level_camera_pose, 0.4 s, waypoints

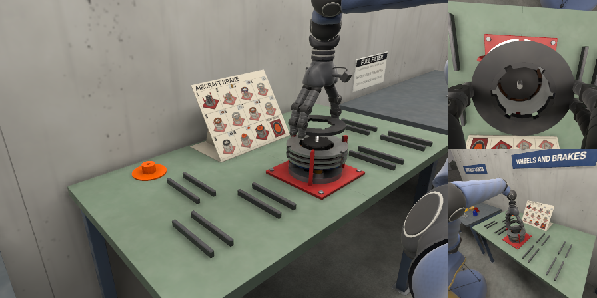R 252 348 940, -1 100 -2, -78 -2 -62, 145, tips 0 -83 177, 15 84 177, -15 84 177. Base. Camera 513, -2 41 91, 100 4 0
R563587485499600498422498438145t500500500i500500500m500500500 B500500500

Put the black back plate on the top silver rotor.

R564594486499600498422498437131t500539504i500472505m500472505
